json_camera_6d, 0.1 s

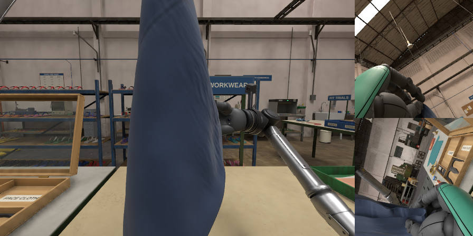R 58 -29 320, -50 -22 -84, -87 14 48, 0, tips 18 46 121, 23 59 126, 3 55 125, -12 51 122, -27 53 110. L -38 -329 227, 98 21 -2, -21 98 7, 0, tips 18 -46 122, 26 -56 126, 4 -51 124, -12 -48 122, -27 -50 109. Base. Head 0 -14. Camera 362, 0 -100 -10
{"right": {"position": [0.058, -0.029, 0.320], "rotation": [-0.011, -0.967, 0.256, -0.868, 0.136, 0.477], "gripper": 0.000, "thumb": [0.018, 0.046, 0.121], "index": [0.023, 0.059, 0.126], "middle": [0.003, 0.055, 0.125], "ring": [-0.012, 0.051, 0.122], "little": [-0.027, 0.053, 0.110]}, "left": {"position": [-0.038, -0.329, 0.227], "rotation": [-0.038, 0.065, -0.997, -0.209, 0.975, 0.071], "gripper": 0.000, "thumb": [0.018, -0.046, 0.122], "index": [0.026, -0.056, 0.126], "middle": [0.004, -0.051, 0.124], "ring": [-0.012, -0.048, 0.122], "little": [-0.027, -0.050, 0.109]}, "base": [0.000, 0.000, 0.000], "head": [0.000, -0.248]}

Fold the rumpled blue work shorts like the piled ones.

{"right": {"position": [0.071, -0.036, 0.325], "rotation": [-0.029, -0.986, 0.165, -0.820, 0.117, 0.559], "gripper": 0.000, "thumb": [0.019, 0.067, 0.110], "index": [0.020, 0.040, 0.118], "middle": [0.004, 0.048, 0.121], "ring": [-0.012, 0.051, 0.122], "little": [-0.027, 0.053, 0.110]}, "left": {"position": [-0.045, -0.328, 0.232], "rotation": [0.043, 0.036, -0.998, -0.221, 0.975, 0.026], "gripper": 0.000, "thumb": [0.019, -0.071, 0.109], "index": [0.020, -0.036, 0.118], "middle": [0.004, -0.046, 0.121], "ring": [-0.012, -0.048, 0.122], "little": [-0.027, -0.049, 0.109]}, "base": [0.000, 0.000, 0.000], "head": [0.000, -0.246]}
